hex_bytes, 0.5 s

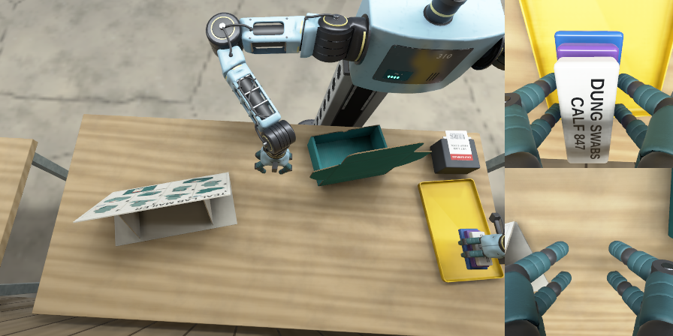R 68 927 324, 0 100 0, 100 0 -5, 39, tips 19 -28 131, 19 28 131, -19 28 131, -19 -28 131. L 697 985 70, 0 100 -1, 100 0 1, 52, tips 19 34 131, 19 -35 131, -19 -35 131, -19 34 131. Base. Camera 1857, 0 95 32, 100 0 0

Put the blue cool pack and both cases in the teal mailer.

800800800800800800A598008008008008008008008008008008008009FD7B96B27FA801875AA0800800800800800800800800800800800800800800800
